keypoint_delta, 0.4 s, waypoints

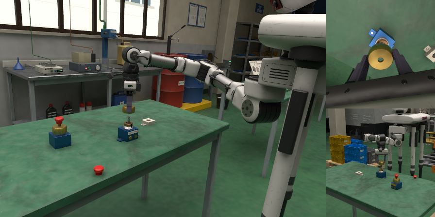R -125 302 1018, -1 100 -1, -14 1 99, 53. Base. Camera 446, 2 28 96, 100 -8 0

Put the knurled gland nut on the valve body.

R502513503498500511501500491 B500500500
